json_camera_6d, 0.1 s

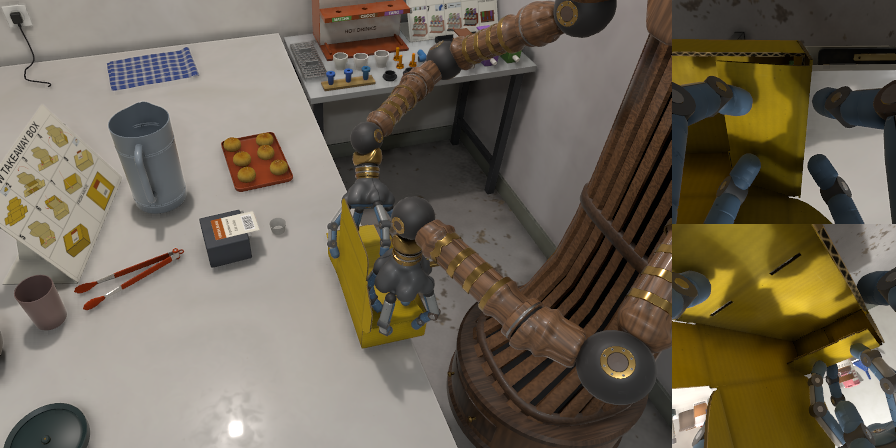R 82 67 1380, 2 100 -5, 34 -5 -94, 154, tips 0 -87 179, 87 0 179, 0 86 179, -87 0 178. L 137 200 1238, -3 75 66, 86 35 -36, 71, tips 0 45 179, 47 -2 179, 0 -45 179, -45 0 179. Base. Camera 1836, 0 -72 -69
{"right": {"position": [0.082, 0.067, 1.380], "rotation": [0.939, 0.000, 0.343, 0.343, -0.052, -0.938], "gripper": 0.154, "thumb": [0.000, -0.087, 0.179], "index": [0.087, 0.000, 0.179], "middle": [0.000, 0.086, 0.179], "ring": [-0.087, 0.000, 0.178]}, "left": {"position": [0.137, 0.200, 1.238], "rotation": [0.502, -0.561, 0.658, 0.864, 0.353, -0.358], "gripper": 0.071, "thumb": [0.000, 0.045, 0.179], "index": [0.047, -0.002, 0.179], "middle": [0.000, -0.045, 0.179], "ring": [-0.045, 0.000, 0.179]}, "base": [0.000, 0.000, 0.000]}

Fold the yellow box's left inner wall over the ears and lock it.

{"right": {"position": [0.084, 0.072, 1.383], "rotation": [0.943, -0.004, 0.332, 0.330, -0.080, -0.940], "gripper": 0.169, "thumb": [0.000, -0.101, 0.177], "index": [0.084, 0.001, 0.179], "middle": [0.000, 0.087, 0.178], "ring": [-0.085, 0.003, 0.179]}, "left": {"position": [0.134, 0.222, 1.257], "rotation": [0.499, -0.558, 0.663, 0.866, 0.356, -0.352], "gripper": 0.070, "thumb": [0.000, 0.046, 0.179], "index": [0.048, -0.003, 0.179], "middle": [0.000, -0.045, 0.179], "ring": [-0.045, 0.000, 0.179]}, "base": [0.000, 0.000, 0.000]}
